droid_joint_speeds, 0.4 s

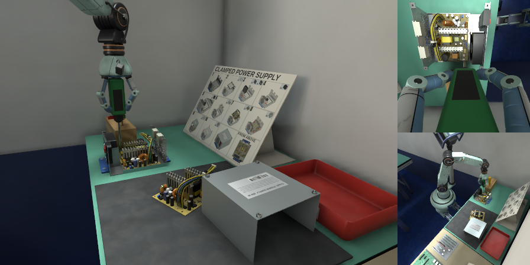R joints -43 8 100 -11 64 -103, 338 285 156, -1 -3 -100, -87 49 0, 40, tips 0 -27 146, 27 16 146, -21 14 146. Torso joints 93. Base. Camera 247 -522 330, 39 87 -31, 91 -41 1

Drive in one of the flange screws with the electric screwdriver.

[0.01, 0.03, 0.04, -0.01, -0.07, 0.00, 0.82, 0.000, 0.000, 0.000, 0.000, 0.000, 0.000, 0.000, 0.000, 0.000, 0.000, 0.000, 0.000, 0.000]
